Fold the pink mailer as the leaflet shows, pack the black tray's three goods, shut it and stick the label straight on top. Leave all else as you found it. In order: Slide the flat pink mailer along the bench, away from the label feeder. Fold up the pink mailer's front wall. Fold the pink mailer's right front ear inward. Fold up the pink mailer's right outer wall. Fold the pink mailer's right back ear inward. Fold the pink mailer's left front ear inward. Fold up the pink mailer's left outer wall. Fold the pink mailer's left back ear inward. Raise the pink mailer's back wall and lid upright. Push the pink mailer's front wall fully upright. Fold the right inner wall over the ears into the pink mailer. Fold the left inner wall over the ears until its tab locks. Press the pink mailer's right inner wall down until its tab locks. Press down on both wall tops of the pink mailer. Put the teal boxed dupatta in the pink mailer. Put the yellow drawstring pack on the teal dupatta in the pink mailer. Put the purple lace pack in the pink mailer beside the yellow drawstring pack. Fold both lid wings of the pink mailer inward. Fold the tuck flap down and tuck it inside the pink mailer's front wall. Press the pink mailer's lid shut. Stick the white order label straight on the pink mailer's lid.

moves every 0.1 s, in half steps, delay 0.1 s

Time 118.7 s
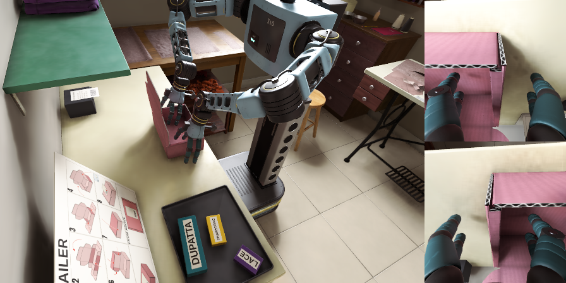C546 R457674460466593485540500409112t519435631i519563631m481563631r481437631e464584534 L480674409466593485541500409112t519566631i519434631m481435631r481566631e544583370

R501486502t500512500i500488500m500488500r500512500 L503474501t500488500i500512500m500511500r500488500e499480498
R501460502m500488500r500512500 L503432501
R501436502t500511500i500488500m500489500r500511500e496458512 L507398488500498500500t500489500i500511500m500511500r500489500
R501422502t500510499i500489499m500490499r500510499e497456514 L518388466502494499500t500490499i500511499m500510499r500490499
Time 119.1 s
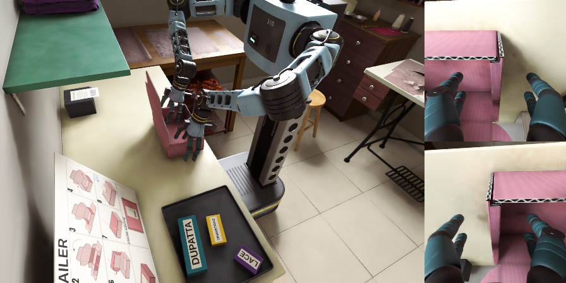C546 R457672460466593485540500409098t519443632i519557632m481558632r481443632e464583534 L480670409466593485541500409099t519557632i519442632m481442632r481558632e544580369

R501418502500486500500t500511500i500489500m500489500r500511500e499450523 L532410437503478498500t500489500i500511500m500510500r500489500
R499418503504460499500t500511500i500488500m500489500r500511500 L544446409507458495500t500494500i500506500m500506500r500494500
R493420507507436500500t500512500i500488500m500488500r500512500 L551480390510442493500t500493500i500513500m500512500r500487500
R488422511508424502500t500511500i500488500m500489500r500511500 L551500380513432494500t500498500i500504500m500503500r500496500
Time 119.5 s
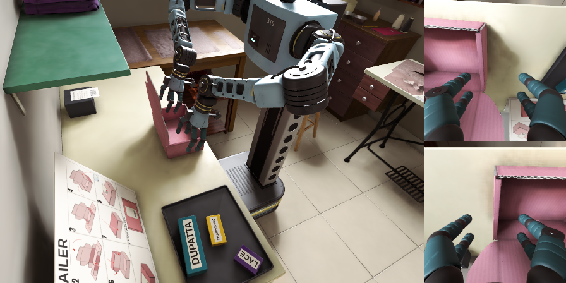C546 R457658461467593483548501412073t519456631i519545631m481546631r481455631e464575539 L484654400468593483550502413077t519546631i519453631m481452631r481547631e554572363

R485422513508420502500t500512500i500488500m500489500r500511500 L542508374514430493500i500503500m500502500
R481422515508420502500t500512500i500488500m500488500r500512500 L531514372514430493500i500499500m500499500
R478422517508418502500t500512500i500488500m500488500r500512500 L516516368512430492500
R476424519507418500500t500508500i500489500m500488500r500512500e513484530 L506518367512430492500e506504498
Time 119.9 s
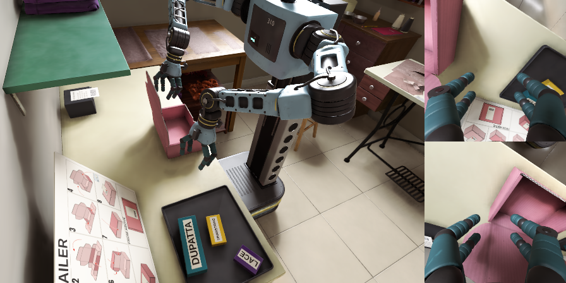C546 R455645462476594474582505443045t519470631i519531631m481534631r481467631e466567549 L492655379479596481580505441069t519543631i519458631m481457632r481543631e567573359

R474424518508418502500t500506500i500494500m500494500r500506500e514478531 L499520367512430492500e488506501
R474426518508420502500t500504500i500495500m500494500r500506500e512478521 L496520367511430495500e477508506
R467430513507420503500t500505498i500494498m500494498r500506498 L496522367511430495500
R458436502507418500500t500510497i500485495m500485495r500515495 L496520367511430495500
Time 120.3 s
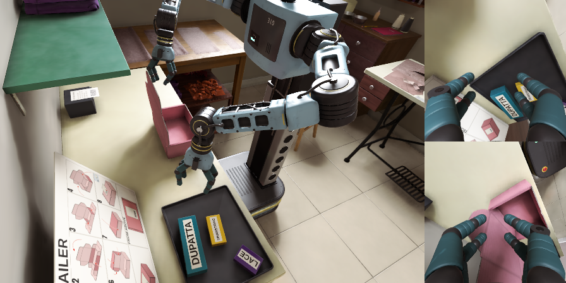C546 R450632465490595470599507488027t519479631i519522631m481523631r481477631e469562555 L493659355492598483598504479070t519543631i519458631m481457632r481543631e567575359

R448452487507424500500t500499500i500499500m500498500r500501500 L496520367511436495500
R442474472506438501500t500497501i500503501 L494520368508446494500
R438494460504458502500 L497518393505462497500
R438506455501478502500e482508425 L499512435
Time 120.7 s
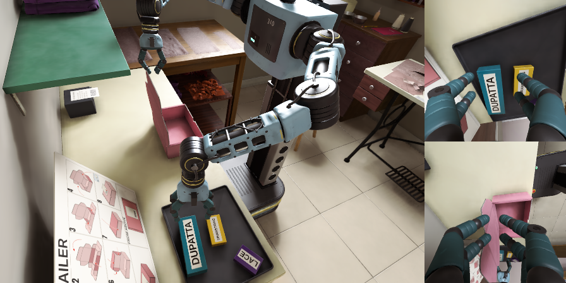C546 R442623464503596473595506532018t519482630i519516630m481517630r481483630e467562551 L492663332501599489598501518070t519543631i519458631m481457632r481543631e559580361

R451508463
R472506480m500501500
hold
hold
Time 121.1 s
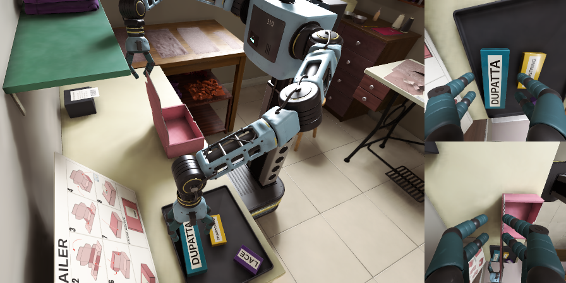C546 R433624457506596474591506541023t519480631i519519631m481519631r481480631e465563540 L492664324503600491596500527070t519543631i519458631m481457632r481543631e554583364

hold
hold
hold
hold
